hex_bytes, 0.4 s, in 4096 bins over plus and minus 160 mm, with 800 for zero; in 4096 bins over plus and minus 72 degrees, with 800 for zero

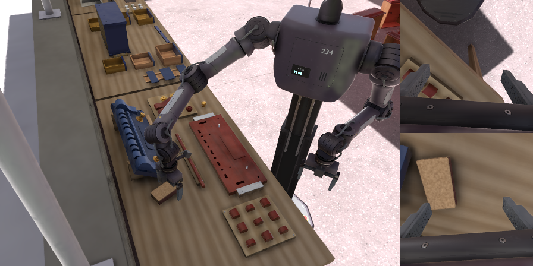R -110 1029 781, -1 100 -2, 68 -1 -74, 110. L 463 982 782, 0 100 0, 89 0 -46, 110. Base. Camera 1137, 1 68 73, 100 -1 0

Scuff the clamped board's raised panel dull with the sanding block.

80F78D7D680482482D000800800800800800800000800800800
